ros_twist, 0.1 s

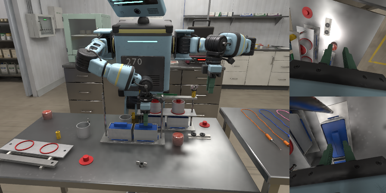R 344 38 109, 0 0 -100, 100 1 0, 29. L 371 339 306, 0 -1 -100, 100 0 0, 29. Base. Camera 1234 103 587, -93 -7 -35, -8 100 0

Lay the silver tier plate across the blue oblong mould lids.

right_twist: {linear: {x: 0.038, y: -0.049, z: 0.044}, angular: {x: 0.00, y: 0.00, z: 0.00}}
right_gripper: {position: 0.029}
left_twist: {linear: {x: 0.000, y: 0.000, z: 0.000}, angular: {x: 0.00, y: 0.00, z: 0.00}}
left_gripper: {position: 0.029}
cmd_vel: {linear: {x: 0.000, y: 0.000}, angular: {z: 0.00}}
